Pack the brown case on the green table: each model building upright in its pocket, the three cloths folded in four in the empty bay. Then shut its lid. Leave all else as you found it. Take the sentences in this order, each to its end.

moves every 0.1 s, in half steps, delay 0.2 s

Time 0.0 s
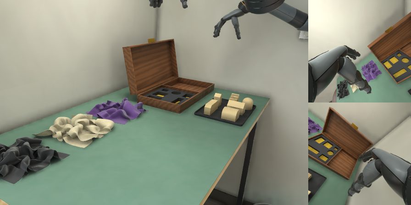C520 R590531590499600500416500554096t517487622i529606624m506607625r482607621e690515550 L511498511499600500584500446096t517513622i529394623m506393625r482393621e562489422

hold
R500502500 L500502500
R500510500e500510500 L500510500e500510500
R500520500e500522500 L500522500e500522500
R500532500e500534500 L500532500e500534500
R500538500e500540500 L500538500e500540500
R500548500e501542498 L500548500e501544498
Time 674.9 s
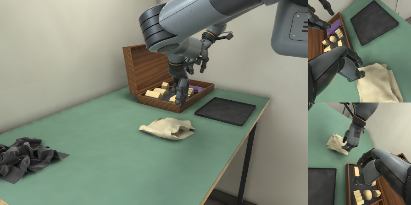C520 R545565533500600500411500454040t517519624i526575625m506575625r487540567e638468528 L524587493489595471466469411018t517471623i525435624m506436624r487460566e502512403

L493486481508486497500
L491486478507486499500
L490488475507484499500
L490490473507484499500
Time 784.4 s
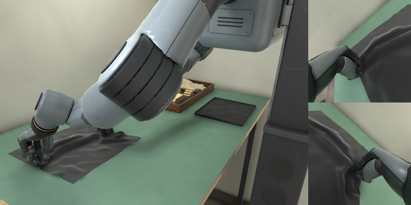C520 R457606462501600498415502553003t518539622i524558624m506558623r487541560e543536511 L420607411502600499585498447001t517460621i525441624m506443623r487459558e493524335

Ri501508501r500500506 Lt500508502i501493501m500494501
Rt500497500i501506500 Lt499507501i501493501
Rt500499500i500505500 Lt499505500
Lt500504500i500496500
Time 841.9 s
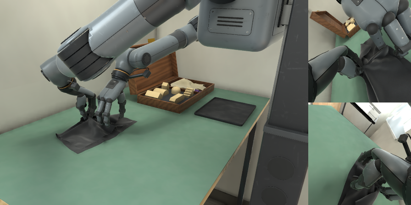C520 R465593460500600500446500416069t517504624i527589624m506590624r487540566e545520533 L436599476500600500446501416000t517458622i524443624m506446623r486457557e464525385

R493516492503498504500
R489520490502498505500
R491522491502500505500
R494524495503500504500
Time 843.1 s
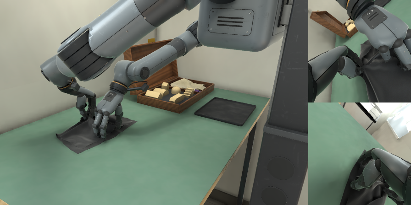C520 R462604458495600502447499415069t517504624i527589624m506590624r487540566e544525528 L436599476500600500446501416000t517458622i524443624m506446623r486457557e464525385

hold
R500504500
R500506500
R500506500
R500506500
R501506498
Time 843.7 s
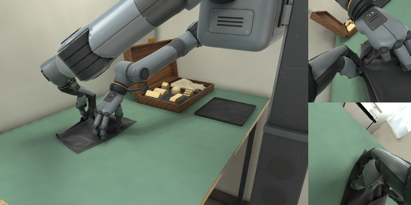C520 R462604458495600502447499415069t517504624i527589624m506590624r487540566e544525527 L436599476500600500446501416000t517458622i524443624m506446623r486457557e464525385

R500506500
R502508501
R502508501
R502508501
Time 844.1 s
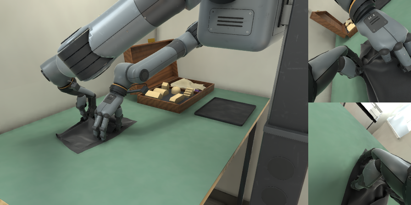C520 R462606458495600502447499415069t517504624i527589624m506590624r487540566e544526527 L436599476500600500446501416000t517458622i524443624m506446623r486457557e464525385

hold
Ri500501501m500501501
hold
hold
hold
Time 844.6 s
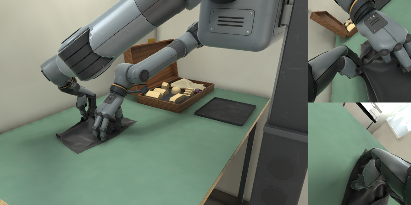C520 R462606458495600501447499415070t517503624i527589624m506589624r487540566e544526526 L437599476500600500446501416000t517458622i524443624m506446623r486457557e464525385

R500506500i500502500
Rm500502500
R502506501503500499500
Ri500502499
Ri500502499
hold
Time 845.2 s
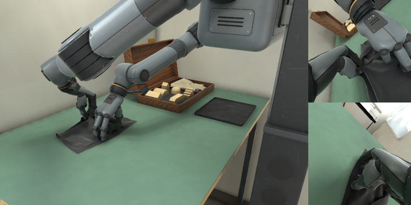C520 R462606458495600501447498415070t517503624i527589625m506590625r487540566e544526527 L437599476500600500446501416000t517458622i524443624m506446623r486457557e464525385

hold
hold
R500506500
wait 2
Rt500501500
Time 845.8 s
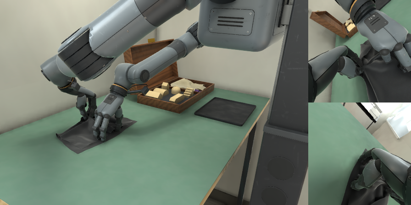C520 R462606458495600502447499415071t517503624i528591624m506590624r487540566e544526527 L437599476500600500446501416000t517458622i524443624m506446623r486457557e464525385

R502508501498500499500
Ri500500501
R502506501
Rt501501500i500499500
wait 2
Ri500499500
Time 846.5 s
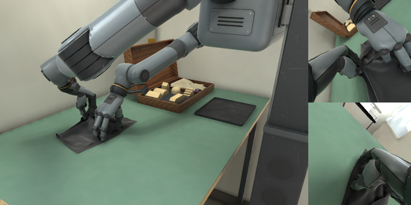C520 R462606458495600501447498415071t517503623i528591625m506590624r487540566e544526527 L437599476500600500446501416000t517458622i524443624m506446623r486457557e464525385

hold
Rm500501501
Rt501502501
hold
Rt500507500i499494500m500495500
Rt500511500i499489500m500489500
R503506504i499488500m500488500
Rt500511500i499488500m500488500
R505508504t501511500i499488500m500488500
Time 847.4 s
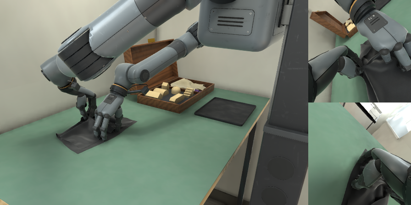C520 R462606458494600501447498415060t516508624i527583625m506584625r487540566e544526527 L437599476500600500446501416000t517458622i524443624m506446623r486457557e464525385

R505508504t501510500i499488500m500487500
R504508506t501510500i499494500m500494500
R504508506t501511500i499493500m500495500
R504508506t501501499i500496499m500498499
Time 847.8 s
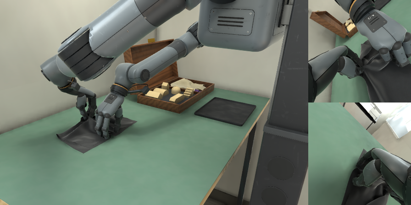C520 R462606458494600501447498415038t516516624i526572625m506569625r487540566e544526527 L437599476500600500446501416000t517458622i524443624m506446623r486457557e464525385

R504508506t501511498i499490498m500492498r500500499
Rt502522494i499484496m500487495r500500497
R504506506t503528492i498482495m500485494
Ri499487496m500489496r500500497
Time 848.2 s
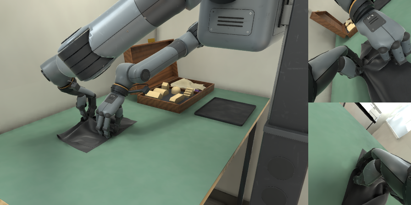C520 R462606459495600501447498415026t517523623i525567625m506564624r487541566e545526527 L436599476500600500446501416000t517458622i524443624m506446623r486457557e464525385

R503504504t501507498i500494499m500495500r500500497
R503504504t500500501i500497501m500498502
Rt500497502i500499501r500500497
R504506506t500497502i500499501m500499501
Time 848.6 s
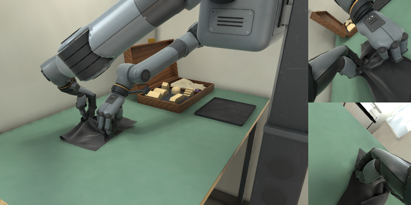C520 R463606460495600501447498415000t518539620i524556622m506554621r487541562e545526528 L436599476500600500446501416000t517458622i524443624m506446623r486457557e464525385

R504508506t500497502m500498501r500501497
R504508506t499497501m500499501
Rt499497501r500501500
Rt499497501r500500502
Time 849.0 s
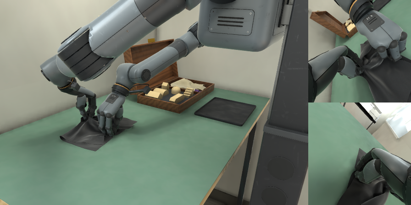C520 R463606460494600501447498415003t518536622i524555624m506554623r487541559e545526528 L437599476500600500446501416000t517458622i524443624m506446623r486457557e464525385

Rt500497501r500500503
Ri500500501m500500501r500499503
Rt500503500i500497500m500497500r500499503
R505508504t501512496i499492497m500492497r500500501
R505506504t502523491i499487495m500487494r500501498
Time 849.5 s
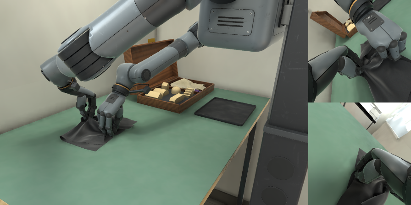C520 R463606460494600501447498415004t517534622i524555624m506554624r487541561e546526528 L437599476500600500446501416000t517458622i524443624m506446623r486457557e464525385

Rt503523490i499486494m500487493r500500497
Rr500500497
Rt503523490m500488494r500501497
Ri499486494m500488494r500501498
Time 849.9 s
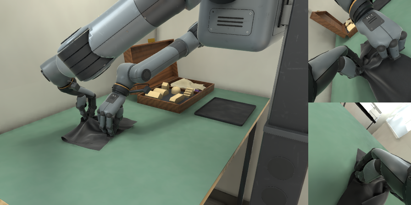C520 R463606460494600501447498415000t517537622i524554624m506551623r487541560e546526528 L436599476501600500446501416000t517458622i524443624m506446623r486457557e464525385

Rt503523490m500487494r500501498
Ri499485494
Rt503524490r500501499
R503504504
Rt503525490i499485494m500487493
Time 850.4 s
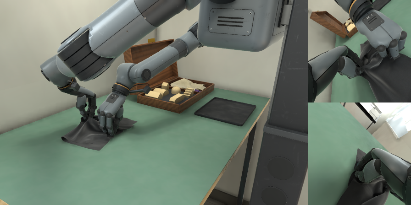C520 R463606460494600501447498415000t517536622i524553624m506550624r486543557e546526528 L436599476500600500446501416000t517458622i524443624m506446623r486457557e464525385

hold
R501506503
Rt503526489i499484493m500487493
hold
Rm500486493
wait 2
R501498503
R501496503501500498500
R499490502499500497500t503526489i499486494
